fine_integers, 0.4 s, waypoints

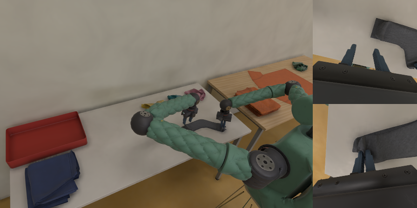R 601 -188 834, -14 -11 -98, 76 62 -18, 6. L 668 141 952, 0 0 -100, 8 -100 0, 45. Base. Camera -117 912 1990, 65 -41 -65, -47 -88 9
60089,-18816,83442,-13154,-27515,2550,635,66812,14140,95199,-31346,-1323,11,4546,0,0,0

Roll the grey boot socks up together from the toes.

61233,-17861,84221,-12560,-26275,5505,716,66757,14119,95222,-31350,-1198,70,4546,-17,-59,-5
